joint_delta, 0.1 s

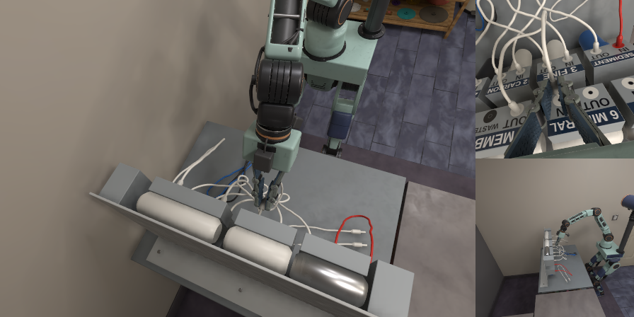R joints 16 28 29 83 -20 50 16, 667 38 344, 39 1 -92, -2 100 0, 12. Torso joints 356. Base. Camera 858 149 948, -38 -30 -87, -40 90 -14

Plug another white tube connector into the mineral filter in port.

R494513497483497506500488 B500500500
